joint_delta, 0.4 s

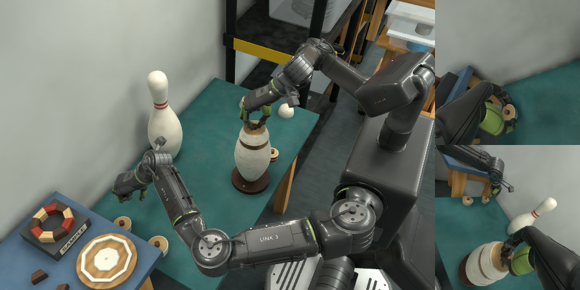R joints 90 30 -61 125 -108 99 -117, 391 -38 272, 0 0 -100, 90 44 -1, 8, tips 15 36 124, 24 58 125, 7 59 125, -10 43 56, -22 42 51. L joints 80 39 -77 76 50 -74 58, 650 274 120, 0 0 -100, -94 -34 0, 34, tips 15 -22 124, 24 -71 125, 6 -71 125, -10 -40 66, -21 -39 59. Torso joints 279. Base. Camera 78 777 1128, 32 -59 -74, -88 -47 -1

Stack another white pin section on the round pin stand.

R497503499505498499502492t502511496i499494498m500494497r500500500l500500500 L500500500500500500500501t500500500i500500500m500500500r500500499l500500500 B500500500
